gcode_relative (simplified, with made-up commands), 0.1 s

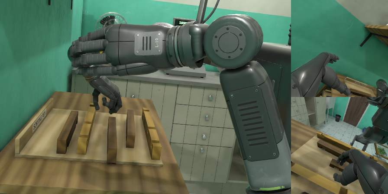R 511 -280 95, 10 -32 -94, -100 -2 -9, 34, tips 15 22 124, 24 72 125, 6 71 125, -10 40 66, -21 39 59. L 498 262 350, 34 -88 -33, -94 -34 -5, 96, tips 15 12 123, 21 -106 124, 4 -106 125, -13 -107 122, -28 -104 102. Base. Camera 489 832 406, -10 -97 -22, -99 8 11

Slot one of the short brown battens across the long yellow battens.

T1 G91 G1 X-20.5 Y-1.4 Z-0.9 A-1.2 B0.9 C-0.7 S34.1
